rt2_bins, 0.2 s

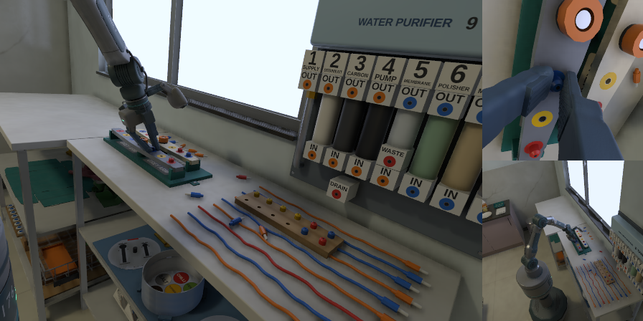R 494 380 903, 36 10 -93, 89 27 38, 12. Base. Camera 292 -493 1197, 50 80 -33, 87 -48 15

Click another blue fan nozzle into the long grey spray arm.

0 128 128 128 128 129 128 176 128 128 128
